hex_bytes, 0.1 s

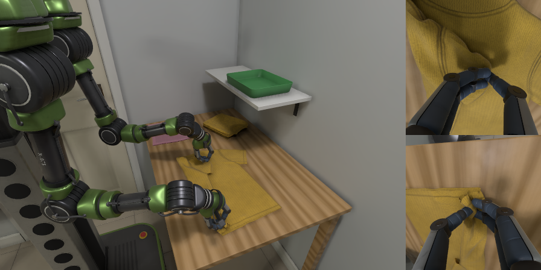R 38 647 470, 24 96 12, -86 27 -43, 0, tips 0 -7 145, 12 6 147, -12 5 147. L -22 648 811, 0 100 0, 90 0 44, 0, tips 0 26 148, 12 19 133, -12 19 135. Base. Camera 1457, -2 52 85, 100 3 0

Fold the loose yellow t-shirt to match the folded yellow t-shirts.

800800800800800800FFF8008008008008008008008008007F9807801800800800FFF800800800800800800800800800800800800
